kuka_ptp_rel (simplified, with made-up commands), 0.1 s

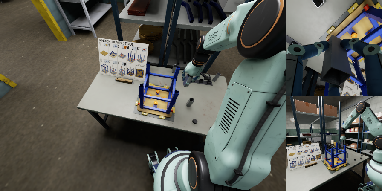R joints 23 19 105 5 48 -106, 423 -179 257, 1 0 -100, 17 99 1, 26, tips 0 -19 145, 20 10 146, -20 10 146. Torso joints 267. Base. Camera 41 195 783, 54 -12 -84, -21 -98 0

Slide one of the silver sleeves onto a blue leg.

PTP_REL {A1 -2.08, A2 -2.26, A3 0.97, A4 -0.14, A5 1.19, A6 3.32}
GRIP(11.7)
